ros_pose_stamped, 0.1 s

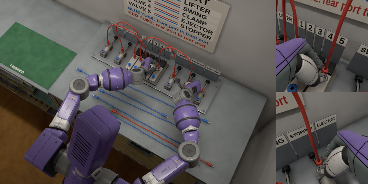R 771 -142 80, 45 49 -75, 71 -70 -4, 0, tips 13 37 124, 17 59 126, 6 45 63, -10 43 56. L 770 49 80, 48 -49 -73, -71 -71 1, 0, tips 13 -37 124, 17 -58 127, 6 -45 62, -11 -43 56. Base. Camera 16 -322 1482, 36 25 -90, 52 -86 -3
right_pose: {position: {x: 0.7710, y: -0.1416, z: 0.0803}, orientation: {x: -0.865, y: -0.352, z: -0.321, w: 0.154}}
right_gripper: {position: 0.0000}
right_thumb: {thumb_x: 0.0128, thumb_y: 0.0373, thumb_z: 0.1242}
right_index: {index_x: 0.0167, index_y: 0.0586, index_z: 0.1263}
right_middle: {middle_x: 0.0064, middle_y: 0.0449, middle_z: 0.0629}
right_ring: {ring_x: -0.0098, ring_y: 0.0433, ring_z: 0.0561}
left_pose: {position: {x: 0.7701, y: 0.0494, z: 0.0799}, orientation: {x: 0.860, y: -0.355, z: 0.337, w: 0.145}}
left_gripper: {position: 0.0000}
left_thumb: {thumb_x: 0.0130, thumb_y: -0.0372, thumb_z: 0.1240}
left_index: {index_x: 0.0166, index_y: -0.0584, index_z: 0.1267}
left_middle: {middle_x: 0.0064, middle_y: -0.0452, middle_z: 0.0625}
left_ring: {ring_x: -0.0108, ring_y: -0.0432, ring_z: 0.0558}
base: {forward: 0.0000, left: 0.0000, turn_left: 0.000}

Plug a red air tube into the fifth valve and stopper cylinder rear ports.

right_pose: {position: {x: 0.7718, y: -0.1418, z: 0.0818}, orientation: {x: -0.868, y: -0.351, z: -0.316, w: 0.154}}
right_thumb: {thumb_x: 0.0183, thumb_y: 0.0720, thumb_z: 0.1068}
right_index: {index_x: 0.0225, index_y: 0.0241, index_z: 0.1074}
right_middle: {middle_x: 0.0064, middle_y: 0.0449, middle_z: 0.0628}
right_ring: {ring_x: -0.0098, ring_y: 0.0433, ring_z: 0.0562}
left_pose: {position: {x: 0.7710, y: 0.0492, z: 0.0813}, orientation: {x: 0.862, y: -0.354, z: 0.332, w: 0.146}}
left_thumb: {thumb_x: 0.0182, thumb_y: -0.0717, thumb_z: 0.1062}
left_index: {index_x: 0.0226, index_y: -0.0227, index_z: 0.1078}
left_middle: {middle_x: 0.0064, middle_y: -0.0451, middle_z: 0.0622}
left_ring: {ring_x: -0.0108, ring_y: -0.0433, ring_z: 0.0558}
base: {forward: 0.0000, left: 0.0002, turn_left: 0.000}
